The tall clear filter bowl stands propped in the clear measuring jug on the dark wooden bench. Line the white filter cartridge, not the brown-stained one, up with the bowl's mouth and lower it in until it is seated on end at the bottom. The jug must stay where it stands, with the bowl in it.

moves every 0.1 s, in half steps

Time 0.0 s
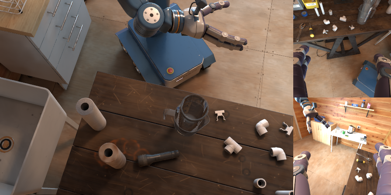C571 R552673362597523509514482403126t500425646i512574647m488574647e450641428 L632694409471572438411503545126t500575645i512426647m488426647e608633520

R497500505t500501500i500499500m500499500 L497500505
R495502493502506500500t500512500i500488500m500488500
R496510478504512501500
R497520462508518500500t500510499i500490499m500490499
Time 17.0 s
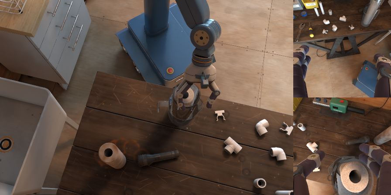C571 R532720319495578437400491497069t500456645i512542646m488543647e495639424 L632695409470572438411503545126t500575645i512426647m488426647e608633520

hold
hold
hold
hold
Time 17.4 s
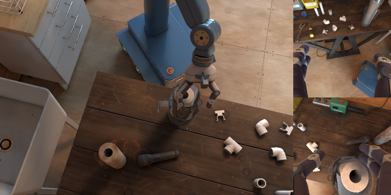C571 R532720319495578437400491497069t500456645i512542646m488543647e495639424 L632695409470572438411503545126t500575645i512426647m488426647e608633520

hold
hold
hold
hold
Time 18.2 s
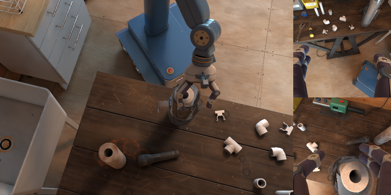C571 R532720319495578437400491497069t500456645i512542646m488543647e495639424 L632695409470572438411503545126t500575645i512426647m488426647e608633520

hold
hold
hold
R495488507t500490500i500511500m500510500
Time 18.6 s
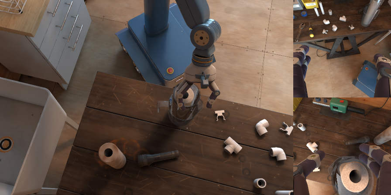C571 R532720319495578437400491497069t500456645i512542646m488543647e495639424 L632695409470572438411503545126t500575645i512426647m488426647e608633520

R494478511t500477500i500523500m500522500
R489478518t500480500i500522500m500521499
R485486527t500487500
R484492532i500505500
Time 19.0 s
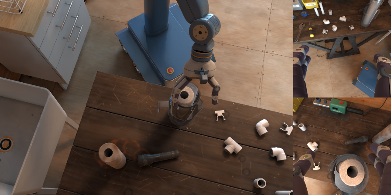C571 R531717321495578437400491497110t500436646i512564647m488563647e493637427 L632695409470572438411503545126t500575645i512426647m488426647e608633520

R482494532t500498500m500502500
R483496530
R484498532
R484498532
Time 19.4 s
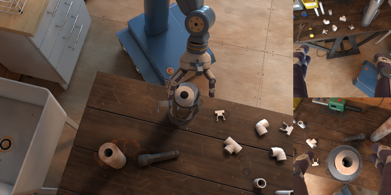C571 R528717327495578437400491497116t500433646i512566647m488566646e490634432 L632694409470572438411503545126t500575645i512426647m488426647e608633520

R485496527
R489496518
R493498507
hold
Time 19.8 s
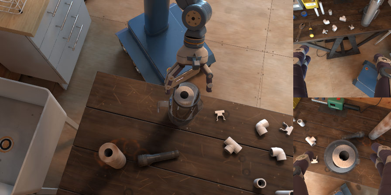C571 R526716331495578437400491497117t500433646i512566647m488566647e489633434 L632694409470572438411503545126t500575645i512426647m488426647e608633520

R496500503
R496502503
R496514503
R496528503
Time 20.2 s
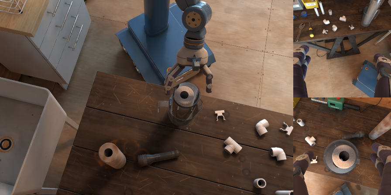C571 R526717331495578437400491497117t500433646i512566647m488566647e489633434 L632695409470572438411503545126t500575645i512426647m488426647e608633520

R496540503
R496544503
R494546503
R495544505
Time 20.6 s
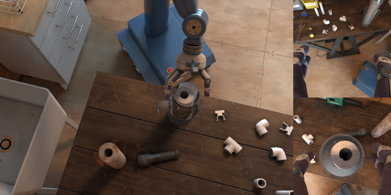C571 R526725330495578437400491497117t500433646i512566647m488566647e491635430 L632695409470572438411503545126t500575645i512426647m488426647e608633520

R495542505
R497532505
R495518505
hold
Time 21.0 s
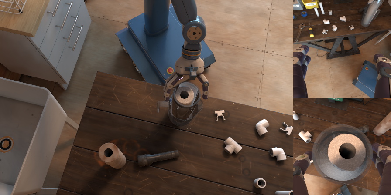C571 R526734331495578437400491497117t500433646i512566647m488566647e492637426 L632695409470572438411503545126t500575645i512426647m488426647e608633520

R494500503
Rt500507500i500495500m500494500
Rt500513500i500489500m500488500
Ri500489500m500488500
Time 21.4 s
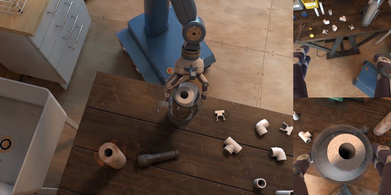C571 R526734331495578437400491497104t500439646i512561647m488560647e492637426 L632694409470572438411503545126t500575645i512426647m488426647e608633520

Rt500507500i500489500m500488500
R497498505t500495500i500489500m500488500
Rt500492500i500489500m500501500
Rt500504501i500497500m500496501
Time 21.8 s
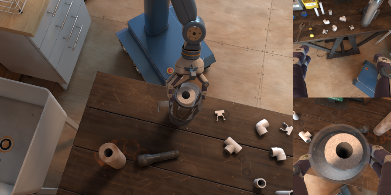C571 R526734331495578437400491497092t500440646i512549647m488551646e492637426 L632695409470572438411503545126t500575645i512426647m488426647e608633520

Rt500516501i500494500m500490500
Rt500525501i500488500m500482500
Rt500519500i500487500
Rt500524498i500481498m500477498
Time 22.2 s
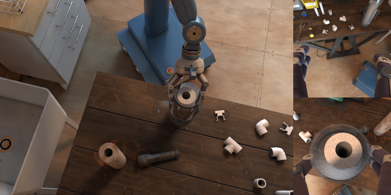C571 R526734331495578437400491497086t500445647i512546647m488550647e492637426 L632695409470572438411503545126t500575645i512426647m488426647e608633520

Rt500525498i500481498m500476498
hold
Rm500477498
hold
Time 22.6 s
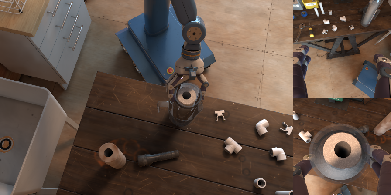C571 R526734330495578437400491497085t500445646i512545647m488549647e492637426 L632695409470572438411503545126t500575645i512426647m488426647e608633520

hold
hold
hold
R495492505
